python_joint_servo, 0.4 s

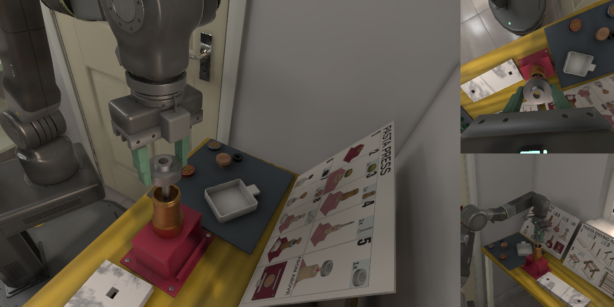R joints 67 30 52 0 98 -165, 209 -522 239, 0 0 -100, 99 13 0, 55. Torso joints 266. Base. Camera 88 -800 515, 53 57 -63, 79 -61 11
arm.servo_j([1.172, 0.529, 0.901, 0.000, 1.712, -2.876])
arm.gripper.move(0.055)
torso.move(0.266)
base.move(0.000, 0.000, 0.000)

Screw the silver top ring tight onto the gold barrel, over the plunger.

arm.servo_j([1.166, 0.529, 0.970, -0.006, 1.641, -2.878])
arm.gripper.move(0.045)
